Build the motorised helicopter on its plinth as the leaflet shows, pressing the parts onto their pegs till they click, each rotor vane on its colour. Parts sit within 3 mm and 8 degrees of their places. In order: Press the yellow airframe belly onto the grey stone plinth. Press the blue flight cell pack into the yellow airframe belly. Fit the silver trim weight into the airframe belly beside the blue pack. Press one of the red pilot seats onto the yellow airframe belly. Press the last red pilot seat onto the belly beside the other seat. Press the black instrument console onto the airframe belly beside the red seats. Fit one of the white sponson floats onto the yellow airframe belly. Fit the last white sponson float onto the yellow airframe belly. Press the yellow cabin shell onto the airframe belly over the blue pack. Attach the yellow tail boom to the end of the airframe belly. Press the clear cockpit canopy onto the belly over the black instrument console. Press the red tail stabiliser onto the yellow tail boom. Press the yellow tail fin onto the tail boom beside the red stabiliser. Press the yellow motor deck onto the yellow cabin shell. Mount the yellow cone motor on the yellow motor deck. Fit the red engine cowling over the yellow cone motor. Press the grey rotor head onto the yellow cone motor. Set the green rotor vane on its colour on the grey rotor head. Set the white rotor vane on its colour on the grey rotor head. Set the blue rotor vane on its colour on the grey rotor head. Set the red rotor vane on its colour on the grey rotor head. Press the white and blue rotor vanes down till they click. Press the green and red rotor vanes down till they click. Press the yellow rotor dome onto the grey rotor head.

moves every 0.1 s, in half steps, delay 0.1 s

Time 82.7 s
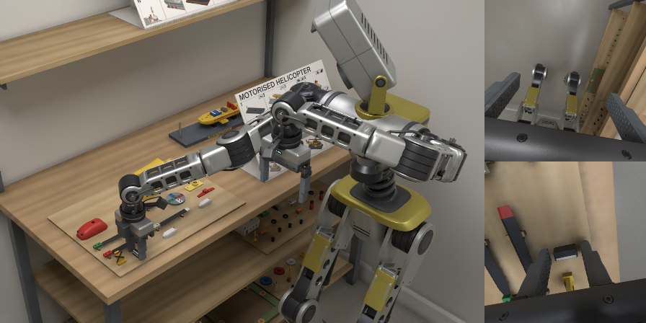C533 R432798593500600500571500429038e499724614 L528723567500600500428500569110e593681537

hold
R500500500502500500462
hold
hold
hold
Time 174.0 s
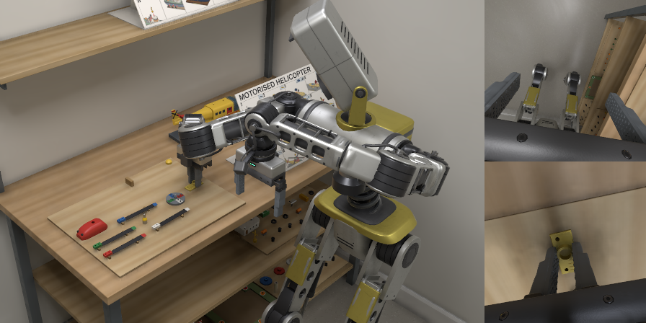C533 R467796679500600500574500433019e474715611 L513723553500600500428500570110e577681523

R490456538
R484454563500502500500
R483456584500504500500
R483456604
R483456618500504500500
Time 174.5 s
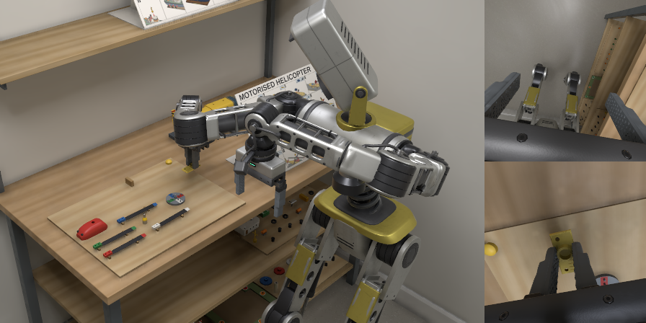C533 R463784694500600500573500431019e466712627 L513723553500600500428500570110e578681523

R490456623500504500500
R498456624500504500500
R506456623
R511458620502504502500
R517472619502504502500
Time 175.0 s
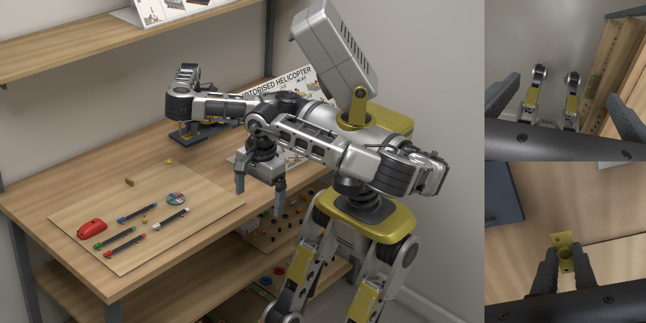C533 R462772727500600499571499429019e461710658 L513723553500600500428500570110e578681523

R525484617500504500500
R533492618500504500500
R539492617502504502500
R547496616502504502500
R550500609
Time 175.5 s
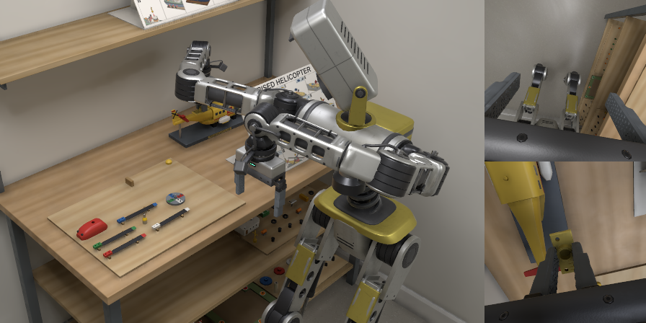C533 R471768758500600500568499427019e469712689 L513723553500600500428500570110e578681523

R550502595500504502500
R543502578
R534512557502502502500
R523520539
R511520520
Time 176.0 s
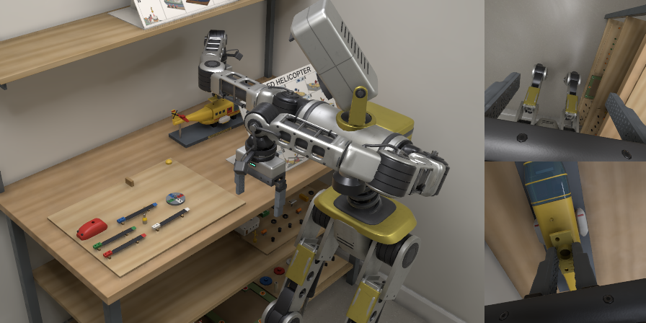C533 R482769778500600499566499425019e481715707 L513723553500600500428500570110e578681523

R503514508
R500508500
hold
hold
hold
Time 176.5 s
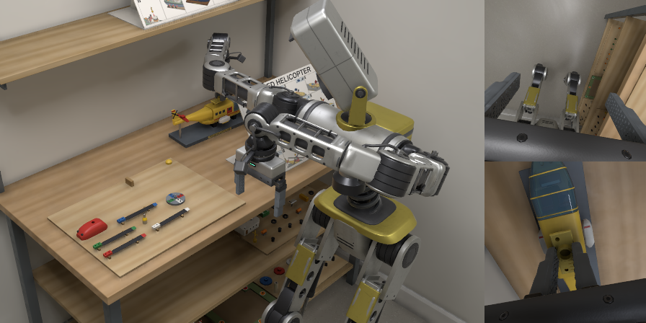C533 R484773781500600500566500425019e483716709 L513723553500600500428500570110e578681523

hold
R500502502500502500500
R500506502
R500510500
R500510500
R500512498
R500512500
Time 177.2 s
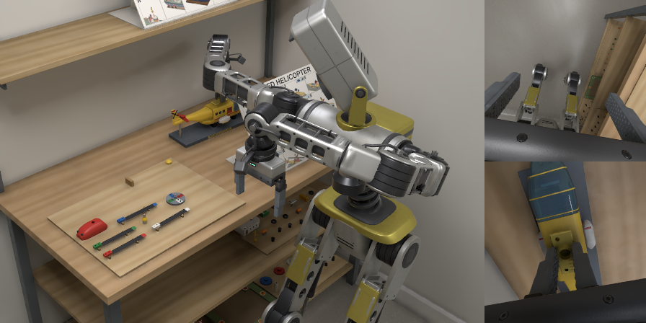C533 R484774781500600500565500424019e483716709 L513723553500600500428500570110e577681523

R500512500
R500516500
R500520500
R500526500
R500528500498500500500 L498500502
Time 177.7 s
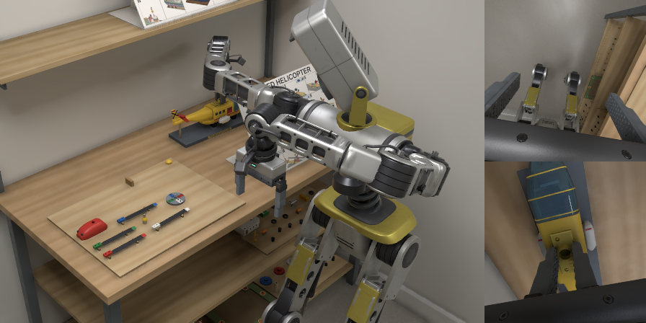C533 R484776781500600500566500424019e483716709 L513723553500600500428500570110e577681523

R498504502498500500500
hold
hold
R500504500
hold
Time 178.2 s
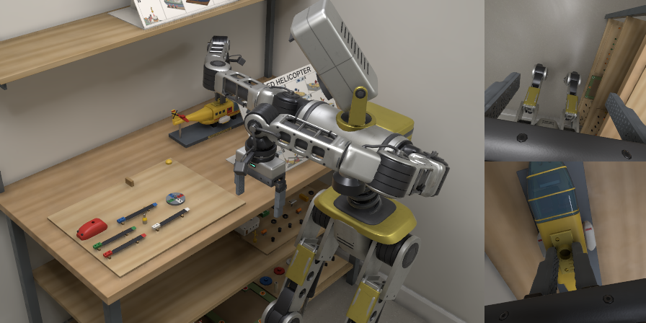C533 R484776781500600500566500425019e483717709 L513723553500600500428500570110e577681523

hold
R500500500
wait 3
R500500500500500500510
R500500500500500500507
hold
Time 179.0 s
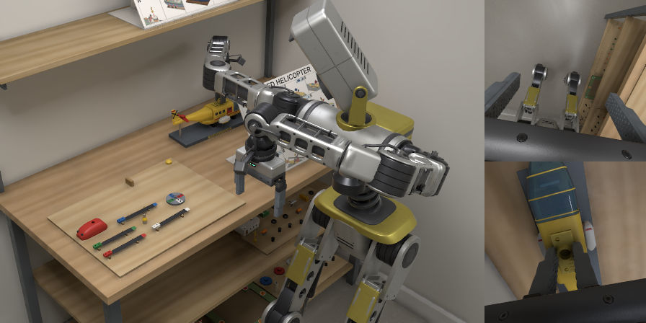C533 R484775781500600500566500425029e483716709 L513723553500600500428500570110e578681523

hold
hold
R500496500
R500490500
R500482500
R500474498
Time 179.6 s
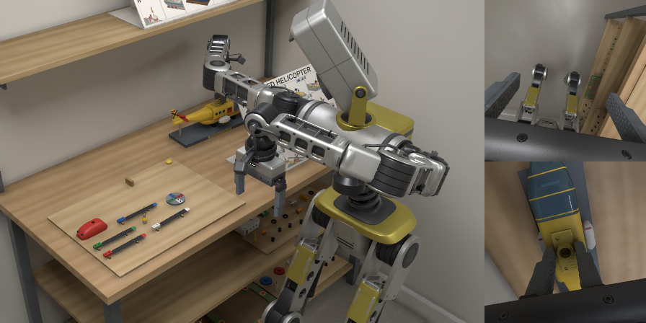C533 R484773781500600500566500424026e483716709 L513723553500600500428500570110e577681523

R495470485498492500500
R489472467500482500500
R481482444500472500500
R474494425500464500500
R468506404500454500500
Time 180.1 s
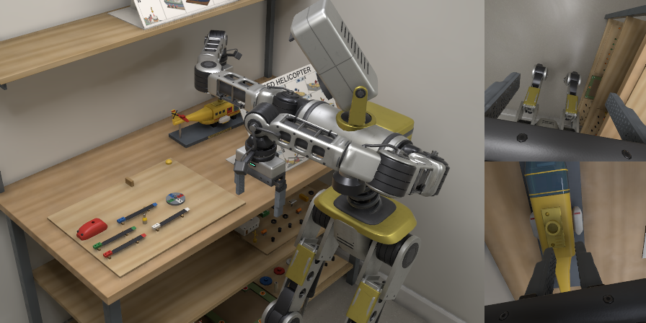C533 R481768773500600500576500435026e477714702 L513723553500600500428500570110e577681523

R464512388500446500500
R460514381498442498500
R460514381498440498500 L500500500
R460514381500440498500e471492383
R460514381500440500500
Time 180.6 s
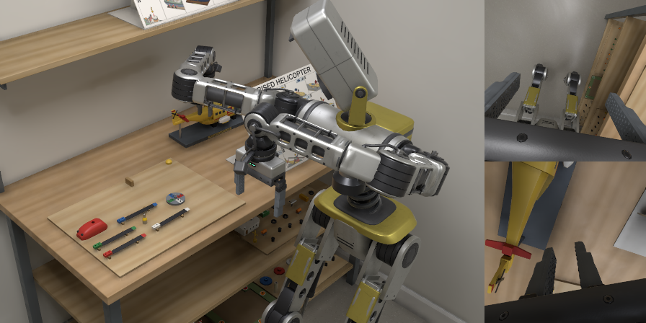C533 R471771743500600500598500481026e463708675 L513723553500600500428500570110e577681523

R460514381500442500500
R460514381498442500500
R461512383498442498500
R461512383500440498500
R461514383500440500500
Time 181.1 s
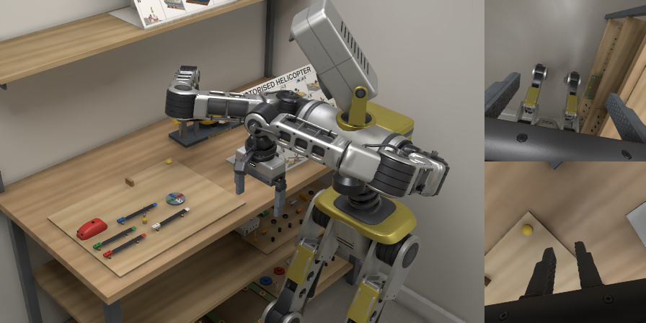C533 R459775708500600500592500540026e463705637 L513723553500600500428500570110e577681523

R460514381500442500500
R460512381498442500500
R461512383498442500500
R461512383500442500500
R461514383500442500500
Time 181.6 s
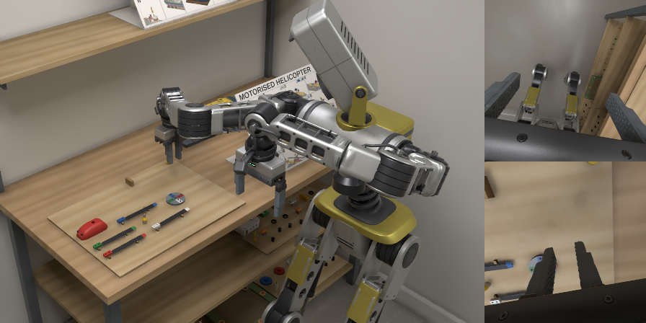C533 R450778680500600500562500578026e472705616 L513723553500600500428500570110e577681523

R460512381500442500500
R461512383498442500500
R461512383498442500500
R461512385500442500500
R465514396500450500500
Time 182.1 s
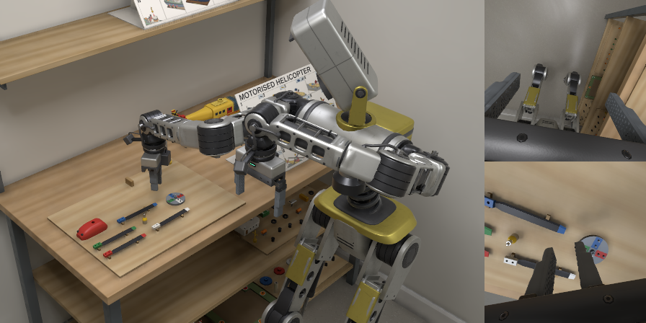C533 R438782645500600500507500600026e489707597 L513723553500600500428500570110e577681523

R472514415498458500500
R480522438498470500500
R485530458500478500500
R492524477
R497510492
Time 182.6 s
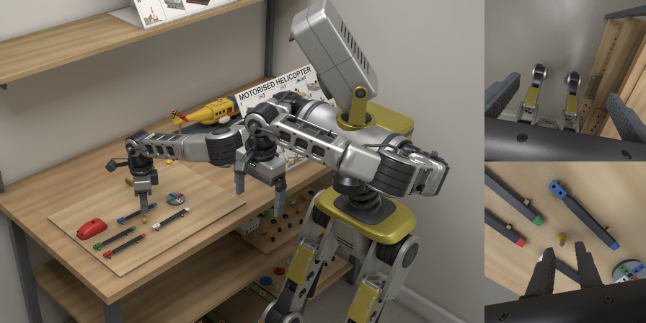C533 R433787630500600500481500598026e492711594 L513723553500600500428500570110e577681523

hold
R500500500498500500500
hold
hold
R500522500
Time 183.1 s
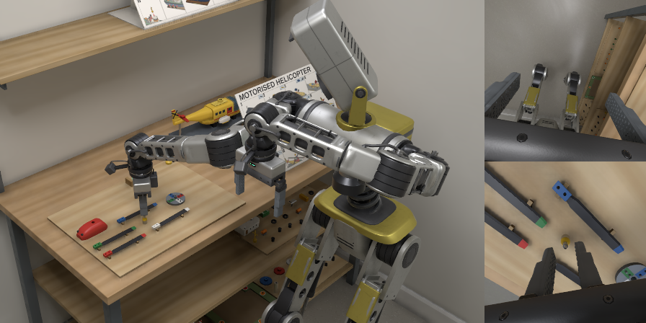C533 R433788629500600500481500598026e492711594 L513723553500600500428500570110e577681523

R500544500
R500546500
R500532502500500502500
hold
R502506500
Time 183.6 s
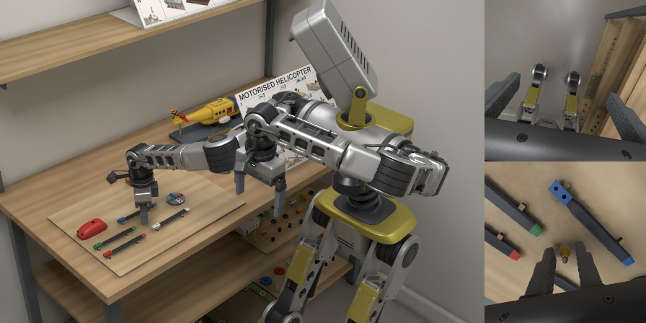C533 R433797630500600500481500598026e491716595 L513723553500600500428500570110e577681523

hold
R500500500
R500498500500500500474
hold
R500500500
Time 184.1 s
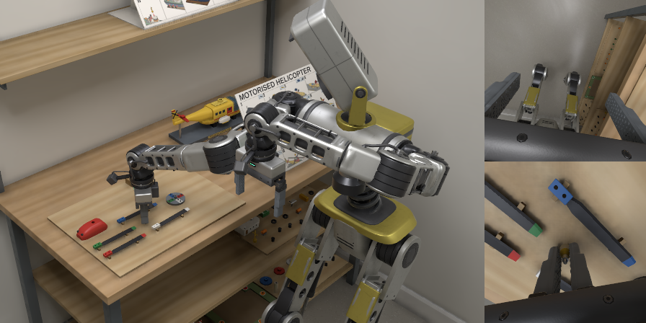C533 R433797630500600500481500598013e491716595 L513723553500600500428500570110e577681523

hold
R500498500
R500488500
R501476504
R507462517500504500500
R512456535500510500500
R518464558500516500500
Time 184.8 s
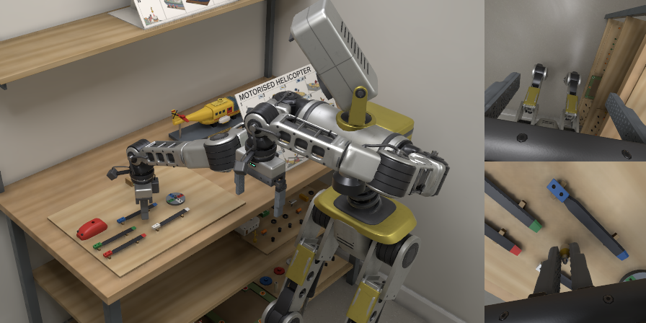C533 R434792631499600500482500598013e492714594 L513723553500600500428500570110e577681523

R525476577500522498500
R532482598500528498500
R536482612502532500500
R539482617502532500500
R539480617500532500500
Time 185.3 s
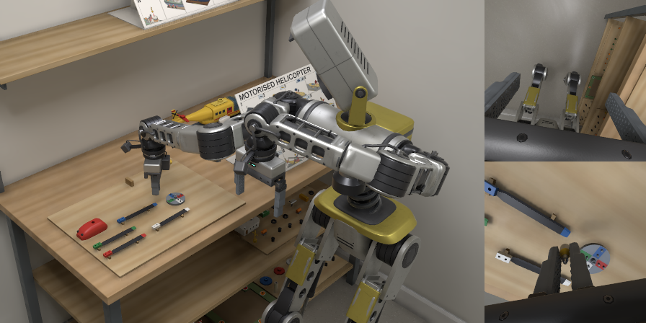C533 R441785653500600500504500600013e485709600 L513723553500600500428500570110e577681523

R539480617500534500500
R540482619500534498500
R540482619500534498500
R539482617502534500500
R539480617502534500500
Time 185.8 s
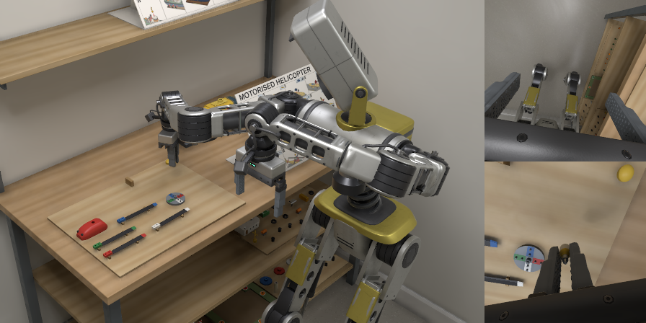C533 R451780685500600499534501594013e471707618 L513723553500600500428500570110e578681523

R539480617500532500500
R538480619500532500500
R538480619502534500500
R539480617502534500500
R539480617502534500500
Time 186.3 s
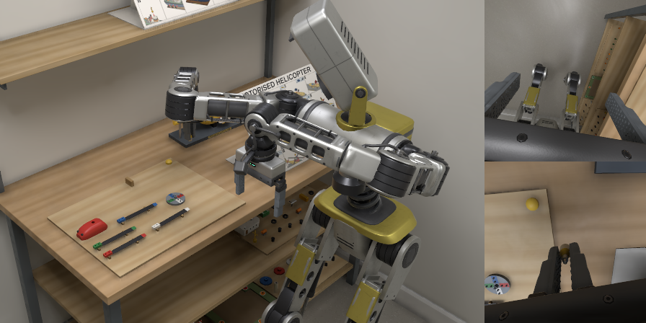C533 R462774716500600500561500579013e462707645 L513723553500600500428500570110e578681523

R539480617500534500500
R538480619500532500500
R538480619500532502500
R539480617502534502500
R539480617502534500500
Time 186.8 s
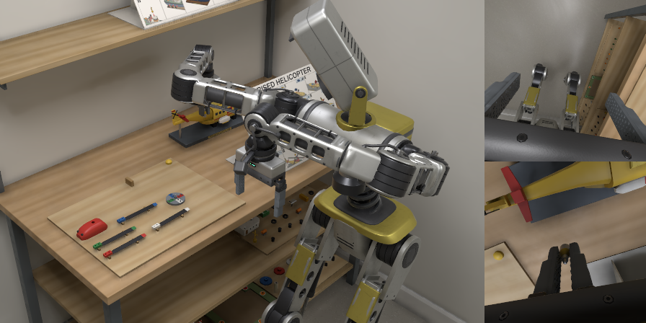C533 R472769748500600499582500557013e464708677 L513723553500600500428500570110e578681523

R537482616502532500500
R533488602502528502500
R526498583502524502500
R518512560500518502500
R511522541500512502500
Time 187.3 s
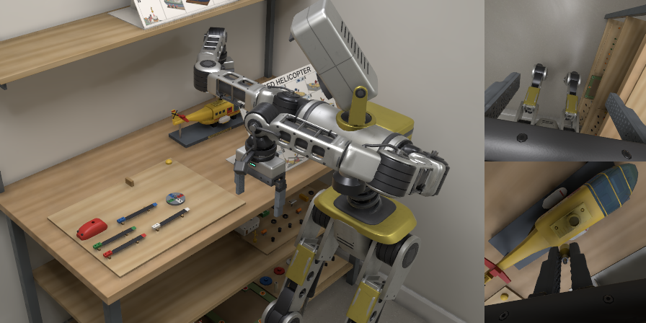C533 R483766777501600500595499530013e481715707 L513723553500600500428500570110e577681523

R504520522
R499514506
R498508500
hold
R498500500
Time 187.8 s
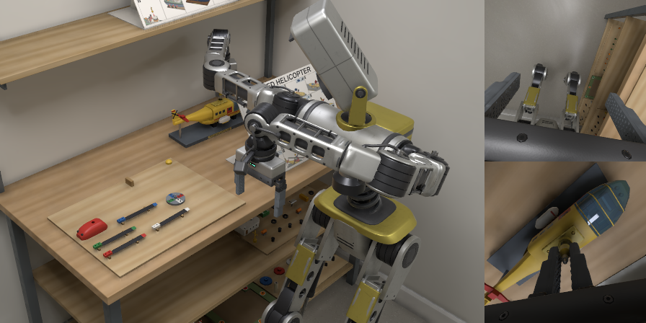C533 R484770781500600500596500526013e483716709 L513723553500600500428500570110e577681523

hold
hold
R500502500
R500504500
R500508500
R500510500
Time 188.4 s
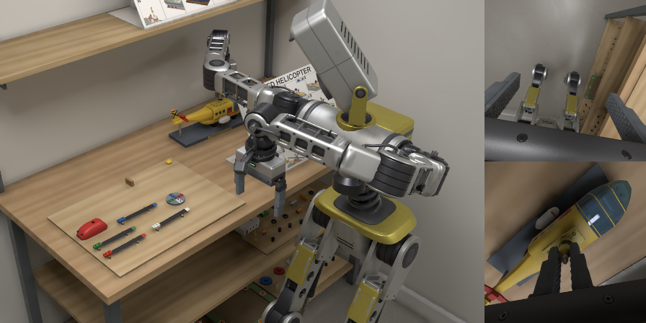C533 R483771781500600500596500527013e483716709 L513723553500600500428500570110e577681523

R500512500
R500512500
R498514500
R498514500
R498512500
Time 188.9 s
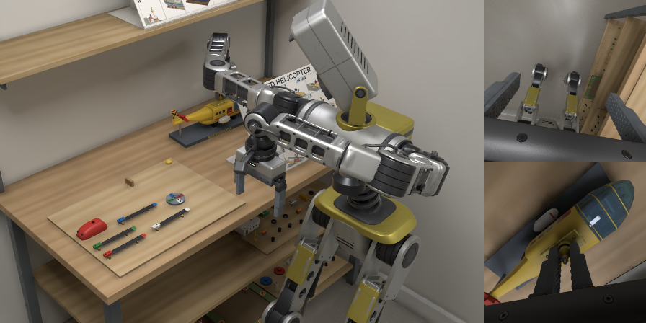C533 R484773781500600500596500527013e483716709 L513723553500600500428500570110e577681523

R498518500
R498522500
R498526500
R498528500
R498504502500500500500
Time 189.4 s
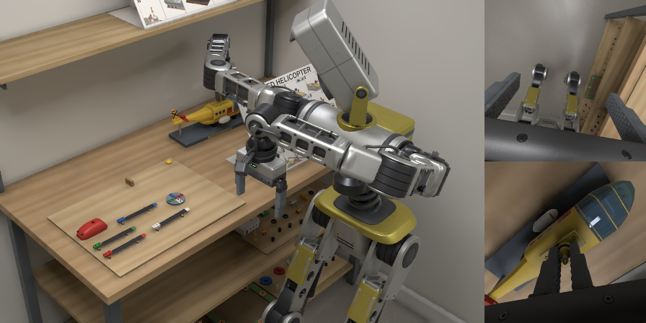C533 R484774781500600501596500527013e483716709 L513723552500600500428500570110e577681523

R498504502498500500500
hold
hold
hold
hold
R500502500
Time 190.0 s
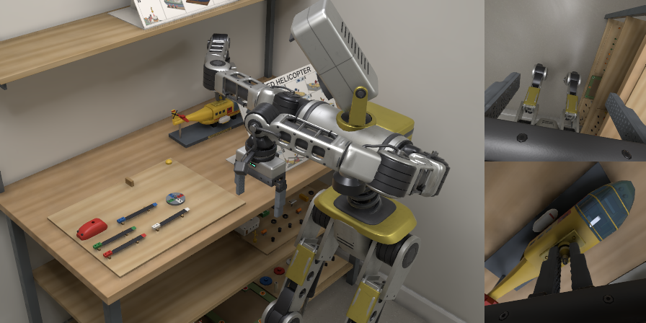C533 R484774781500600500596500527013e483716709 L513723553500600500428500570110e577681523

hold
hold
hold
R500500500
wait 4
R500500500500500500510
R500500500500500500507
hold
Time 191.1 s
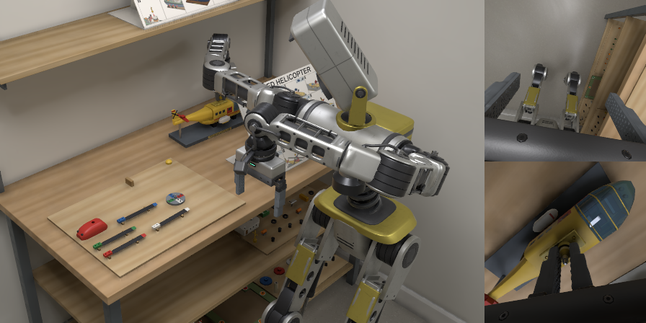C533 R484773781500600500596500527015e483716709 L513723553500600500428500570110e577681523

hold
R500496500
R498486500
R498470500
R500452500
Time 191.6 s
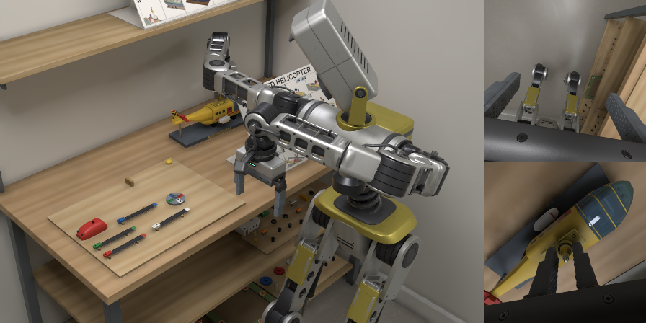C533 R483770781500600500596500527020e483716709 L513723553500600500428500570110e577681523

R496450490500502500500
R488460474500506500500
R474476454500510500500
R463490435498512500500
R454502414498516500500
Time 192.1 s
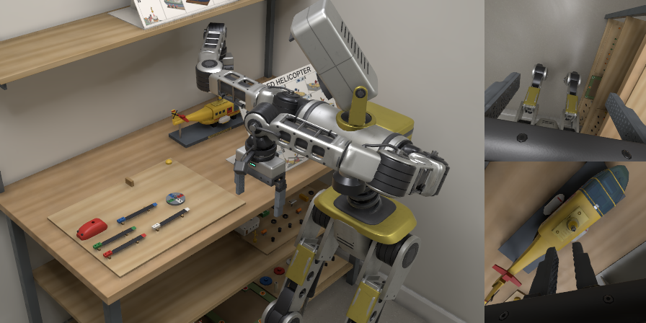C533 R480761774500600501598500522020e478714704 L513723553500600500428500570110e577681523

R444512396500518500500
R439516384500520498500
R438518382500522498500e455494384
R439518384498522498500e467498388
R439520384498522500500e478500388
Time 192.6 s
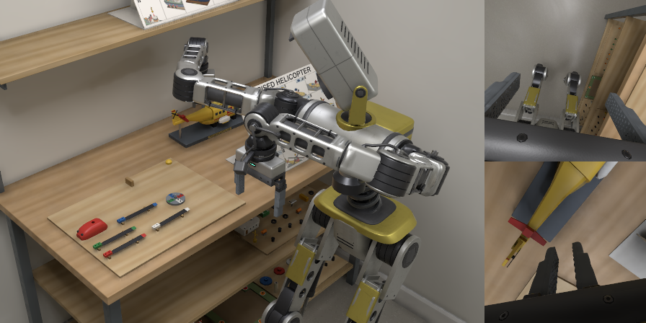C533 R465765746500600501600500504020e464709676 L513723553500600500428500570110e577681523

R436518383498522500500e488502387
R438518382500522500500e496500391
R438518382500522500500e505504394
R439518384500522498500
R437518385500520498500
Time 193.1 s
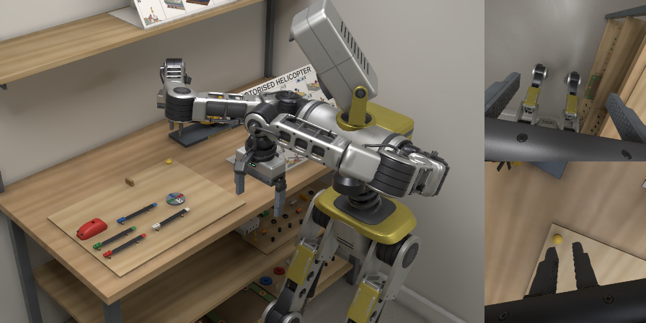C533 R448770715500600501599500484020e461709646 L513723553500600500428500570110e577681523

R436518383498520500500
R438518382498522500500
R439518384498522500500
R437518385500522500500
R437516385500522500500
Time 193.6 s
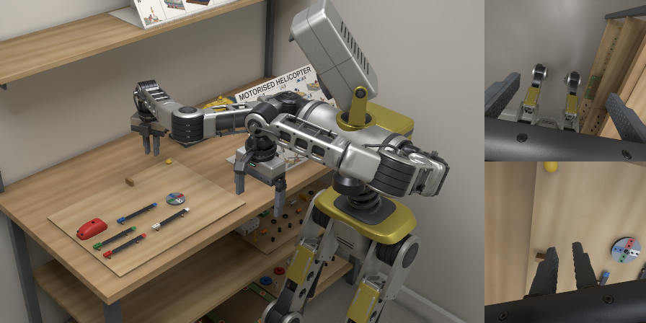C533 R431775684500600500594500465020e467712624 L513723553500600500428500570110e577681523

R439516384500522500500
R439518384498522502500
R436518383498522502500
R436516383500522500500
R438516382500522500500
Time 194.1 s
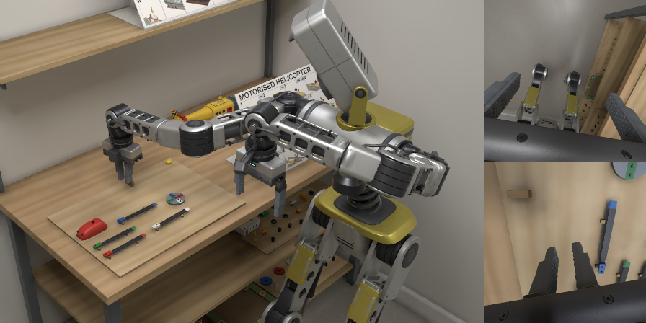C533 R414780652500600500585500447020e474715612 L513723553500600500428500570110e577681523

R439516384498522500500
R442516394498522502500
R449516411500518502500
R460522431500514502500
R472534454498510500500
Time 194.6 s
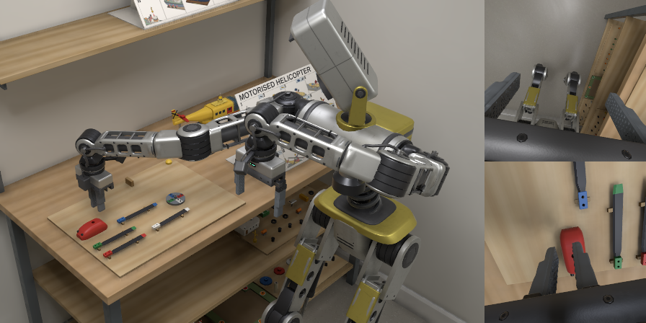C533 R400784624500600501574500433020e472720615 L513723553500600500428500570110e578681523

R483532472498506500500
R492516489
hold
hold
R498500502
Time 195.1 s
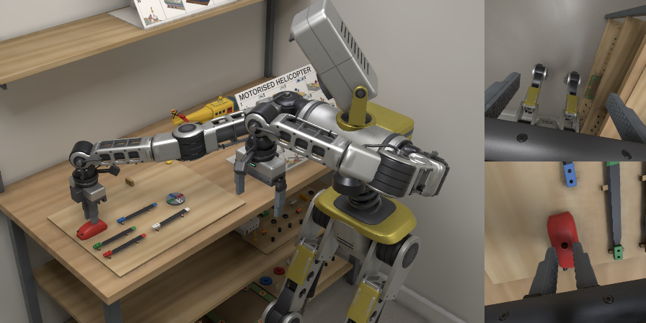C533 R397789619500600500571500430020e468724622 L513723553500600500428500570110e578681523

hold
hold
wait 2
R498500502
hold
hold
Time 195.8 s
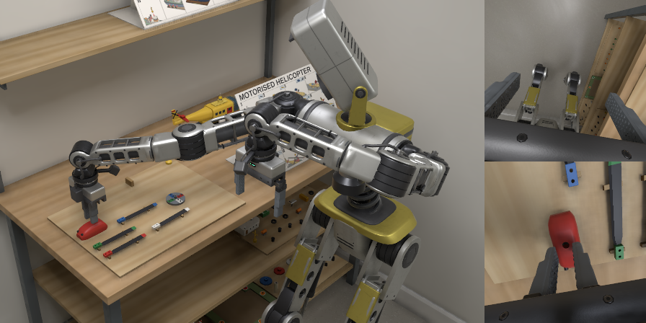C533 R397789619500600500571500430020e468724622 L513723553500600500428500570110e577681523

hold
R502504500500500500532
R502508500
R502510500
R502512500
R502526500
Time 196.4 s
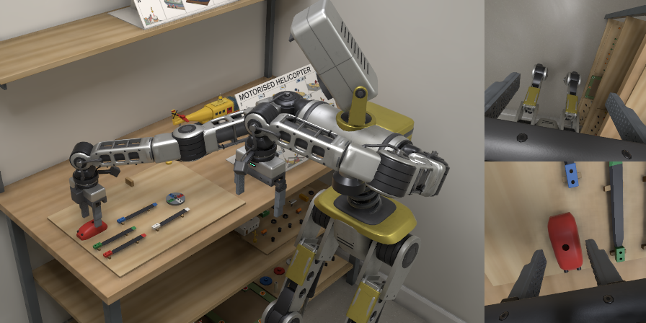C533 R397790620500600500571500430052e468725622 L513723553500600500428500570110e577681523

R500538500
R500538500
R500528500
hold
R500504500
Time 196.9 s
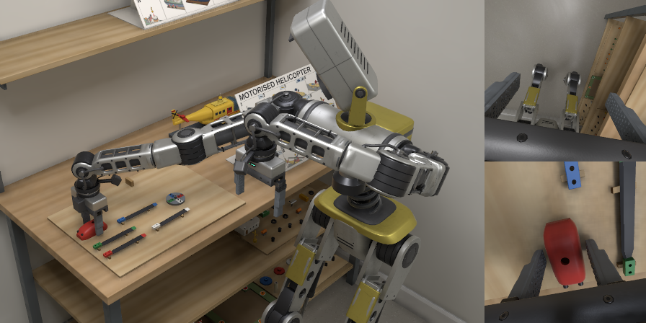C533 R397798620500600500571500430052e468729624 L513723553500600500428500570110e577681523

hold
hold
R500500500500500500460
R500500500500500500460
R500500500500500500461
hold
